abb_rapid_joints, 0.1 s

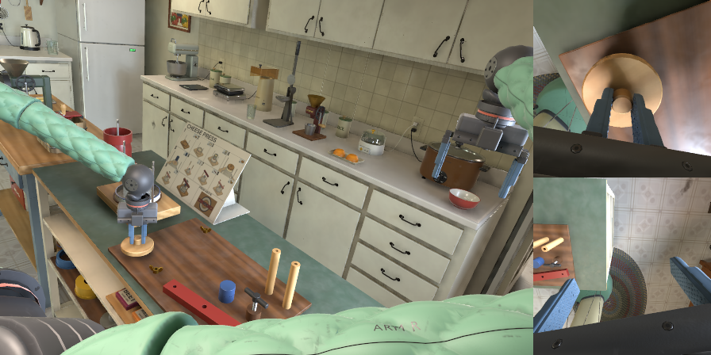R joints 140 63 -123 87 110 -103 21, 741 -573 514, 0 0 -100, 0 -100 0, 110. L joints 103 50 -122 120 86 -67 112, 652 220 58, 0 0 -100, 69 -72 0, 23. Torso joints 705. Base. Camera -30 -499 749, 83 38 -41, 48 -87 15
T_ROB_R: MoveAbsJ [139.7,62.7,-122.6,87.4,110.1,-103.4,20.7], vmax, fine, tool0;
T_ROB_R: g_MoveTo 110.0;
T_ROB_L: MoveAbsJ [103.3,49.7,-121.8,119.8,86.4,-66.9,112.3], vmax, fine, tool0;
T_ROB_L: g_MoveTo 22.8;
Set_torso [704.6];
Set_base [0.0,0.0,0.0];

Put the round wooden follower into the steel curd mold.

T_ROB_L: MoveAbsJ [106.6,50.5,-120.9,120.6,89.8,-69.1,111.2], vmax, fine, tool0;
T_ROB_L: g_MoveTo 0.0;
Set_base [0.1,-0.1,0.0];
